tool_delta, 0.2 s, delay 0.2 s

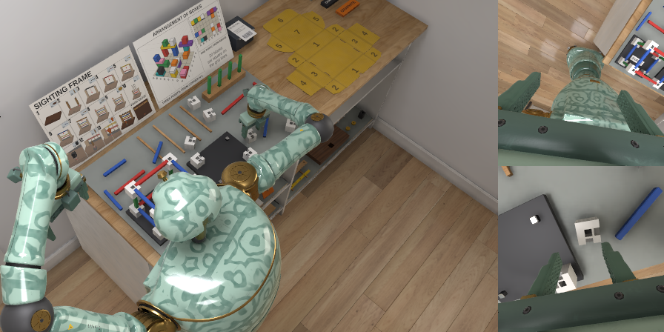R 139 1517 1173, -5 100 4, 78 1 63, 58. L -327 1056 547, 0 100 0, 45 0 89, 110. Base. Camera 1612, 7 83 55, 100 -9 0

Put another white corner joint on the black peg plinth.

R517515522498492506500 L500499500 B500500500
